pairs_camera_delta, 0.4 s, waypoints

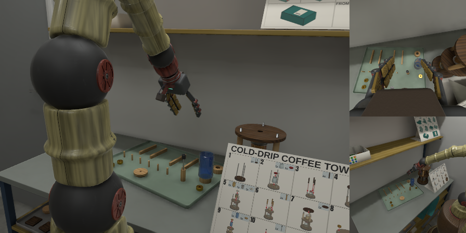R 47 -23 1043, 32 60 73, 83 19 -52, 81. Base. Camera 1397, 2 -96 -28

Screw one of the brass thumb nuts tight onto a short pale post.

position x=-118 y=+51 z=+79 rotation rx=-2.1 ry=+4.4 rz=+2.4 | base forward=+0 left=+0 turn_left=+0.0
